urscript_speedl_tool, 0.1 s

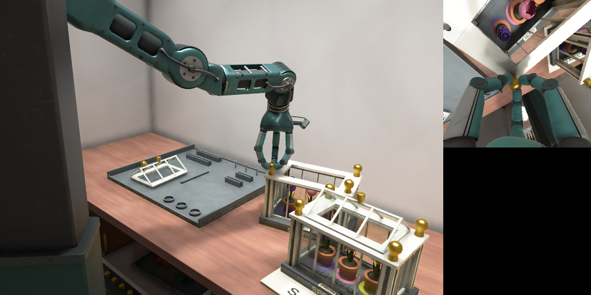R 155 387 944, -4 96 -28, -17 -28 -94, 17, tips 0 -18 152, 10 6 151, -18 10 152. Base. Camera 573, 1 34 94, 100 -2 0

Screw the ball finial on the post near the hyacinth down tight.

speedl(in_tool([0.010, 0.003, 0.003, -0.03, -0.34, 1.16]), a=5)
rq_move(254)
set_thumb([0.000, 0.027, -0.012])
set_index([-0.021, -0.006, -0.010])
set_middle([0.029, -0.019, -0.020])
set_base([0.000, 0.000, 0.00])
